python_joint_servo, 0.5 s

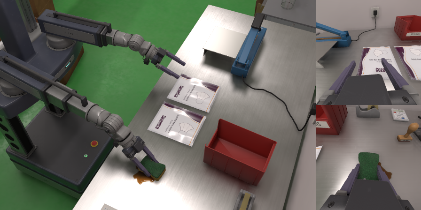R joints 6 82 82 -1 -44 2, 778 -255 19, 71 -10 -70, -14 -99 0, 49. L joints 6 2 19 0 -25 0, 684 233 84, 90 9 -42, 10 -100 0, 80. Torso joints 576. Camera 1096 -838 1228, -28 57 -78, 90 44 -1
right.servo_j([0.111, 0.082, 0.082, -0.023, -0.775, 0.036])
right.gripper.move(0.049)
left.servo_j([0.100, 0.002, 0.019, 0.008, -0.436, -0.008])
left.gripper.move(0.080)
torso.move(0.576)

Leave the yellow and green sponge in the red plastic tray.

right.servo_j([0.218, 0.077, 0.077, 0.080, -0.782, -0.114])
right.gripper.move(0.047)
left.servo_j([0.099, 0.002, 0.019, 0.006, -0.436, -0.006])
